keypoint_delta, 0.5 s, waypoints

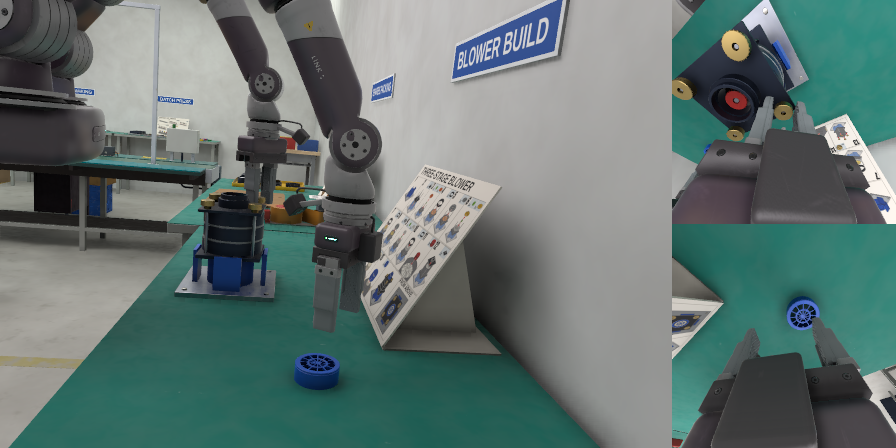R 25 240 652, -1 100 0, -40 0 -92, 77. L -142 152 1029, 0 100 0, 60 0 80, 31. Base. Camera 326, 2 18 98, 100 -9 0

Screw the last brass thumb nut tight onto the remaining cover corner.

R500500500501500500500500500 L501500500488500465511500535 B501500500
